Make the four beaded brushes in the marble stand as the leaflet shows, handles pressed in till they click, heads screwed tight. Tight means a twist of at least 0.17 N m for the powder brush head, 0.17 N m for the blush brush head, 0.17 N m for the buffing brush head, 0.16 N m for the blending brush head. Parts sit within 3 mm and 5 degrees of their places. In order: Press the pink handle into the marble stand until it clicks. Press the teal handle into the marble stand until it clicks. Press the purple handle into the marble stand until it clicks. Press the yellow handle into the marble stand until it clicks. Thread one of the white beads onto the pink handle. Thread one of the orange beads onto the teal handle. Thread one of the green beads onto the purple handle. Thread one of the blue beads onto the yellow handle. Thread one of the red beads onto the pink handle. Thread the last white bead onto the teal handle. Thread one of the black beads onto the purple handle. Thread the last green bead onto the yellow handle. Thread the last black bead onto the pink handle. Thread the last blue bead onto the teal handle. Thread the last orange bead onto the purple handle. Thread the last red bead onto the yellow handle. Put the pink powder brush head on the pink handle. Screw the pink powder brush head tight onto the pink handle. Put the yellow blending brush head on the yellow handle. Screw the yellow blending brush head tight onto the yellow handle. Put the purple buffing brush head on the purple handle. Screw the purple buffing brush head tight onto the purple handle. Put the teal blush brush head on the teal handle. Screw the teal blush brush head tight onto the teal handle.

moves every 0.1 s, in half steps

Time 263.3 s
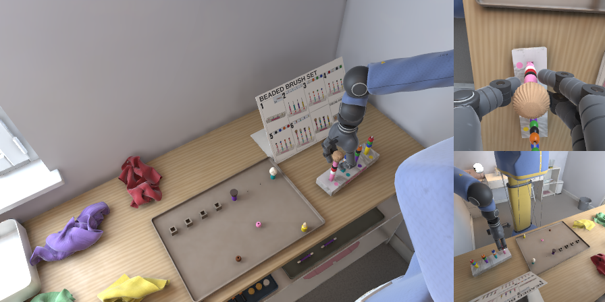C552 R586776451501600500442500581021t500477677i515520678m485521678e681645427

R501498498500408500500e500496500
R501496498500408500500
R499496497500408500500
R501498498500408500500
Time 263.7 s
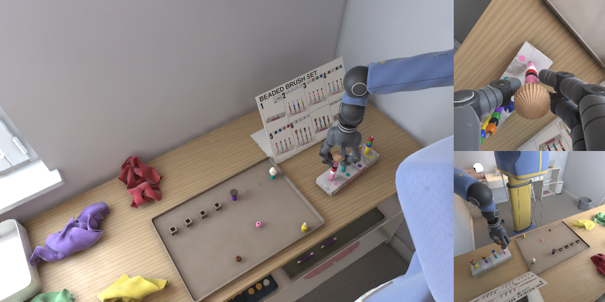C552 R586776451501600500403501524021t500477677i515521678m485521678e681645428

R500496500500408500500e499494502
R498496499500406500500
R498496499503404499500
R499498497503404499500
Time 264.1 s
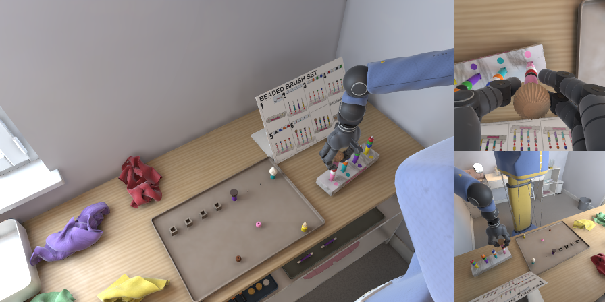C552 R586776451501600500411501455021t500477677i515521678m485521678e680644428

R499496497500404500500e496494503
R499496497500404500500
R498496499500404500500
R499498497501404498500
